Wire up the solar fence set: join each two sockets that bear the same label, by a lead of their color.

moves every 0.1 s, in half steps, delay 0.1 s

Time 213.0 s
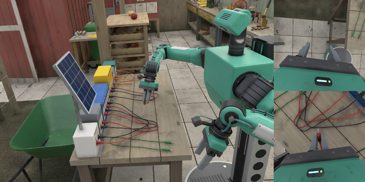C526 R499671557475591466421500561013e542625663 L543649403458591506514500599066e646632366

R454498550499538502500
R456498551499538502500
R456498551502538501500
R456498551502538501500
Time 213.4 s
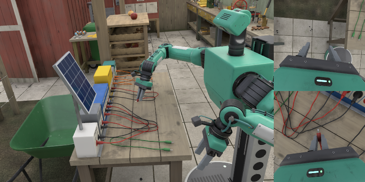C526 R489671568466591475441500581013e546624666 L543649403458591506514500599066e646632366

R458498551500538500500
R458498551500538500500
R456500551500540500500
R455502548499540502500
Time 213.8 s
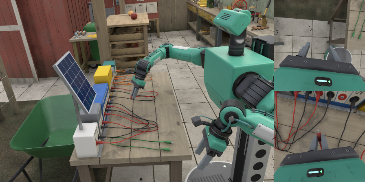C526 R481671577461591484463500593013e548624667 L543649403458591506514500599066e646632366

R451508547501538503500e490500492
R446514543502536501500e483500488
R439524532500530500500e473508479
R434534520500524500500e468514475
